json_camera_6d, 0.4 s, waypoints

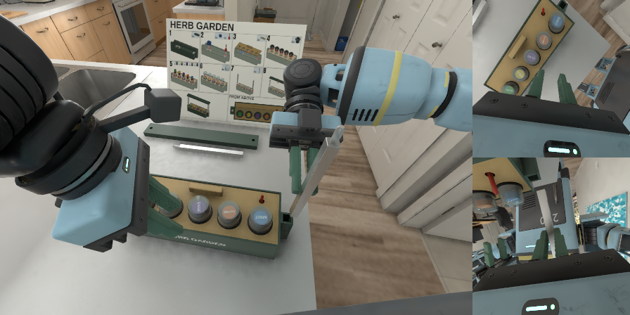R 104 44 309, -12 90 -42, 99 10 -8, 13. L -87 77 268, 34 57 75, 26 71 -66, 28. Base. Head -6 47. Camera 1341, 0 -68 -73
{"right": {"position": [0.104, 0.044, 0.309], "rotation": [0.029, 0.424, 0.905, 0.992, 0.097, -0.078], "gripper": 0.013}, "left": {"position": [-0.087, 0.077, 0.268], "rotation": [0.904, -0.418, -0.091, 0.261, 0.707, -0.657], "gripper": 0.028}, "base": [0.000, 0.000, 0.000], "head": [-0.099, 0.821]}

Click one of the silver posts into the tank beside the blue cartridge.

{"right": {"position": [0.100, 0.050, 0.318], "rotation": [0.034, 0.489, 0.872, 0.983, 0.141, -0.118], "gripper": 0.000}, "left": {"position": [-0.087, 0.077, 0.267], "rotation": [0.903, -0.419, -0.089, 0.263, 0.706, -0.658], "gripper": 0.028}, "base": [0.000, 0.000, 0.000], "head": [-0.098, 0.821]}
